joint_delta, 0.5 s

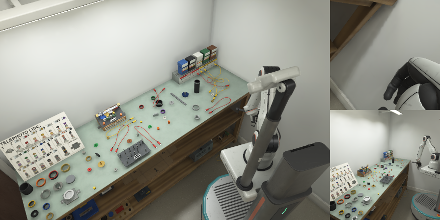R joints 23 39 128 -123 37 130, 452 -283 704, -19 -12 -97, 54 -84 0, 6, tips 25 47 155, 25 87 157, 9 62 105, -14 57 94, -30 56 84. Torso joints 513. Base. Camera -491 652 2110, 68 -14 -72, -26 -96 -7

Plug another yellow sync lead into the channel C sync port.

R501493502508497492499t500501500i500499500m500500500r500499499l500500500 T470 B500500500
